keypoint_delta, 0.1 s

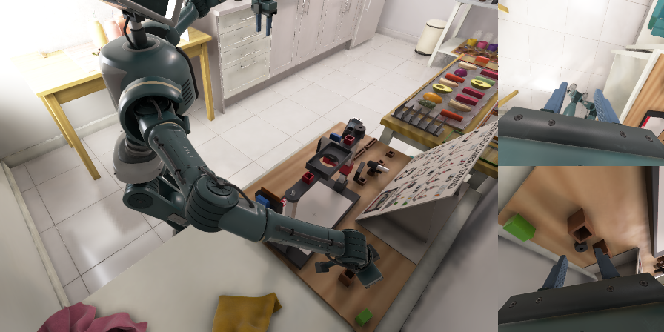R 305 704 313, 46 87 17, -35 0 94, 51. L 64 443 1274, 1 100 0, 65 -1 -76, 50. Base. Camera 1544, 0 71 70, 100 0 0

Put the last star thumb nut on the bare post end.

R507513503503498500503498500 L500499500 B500500500
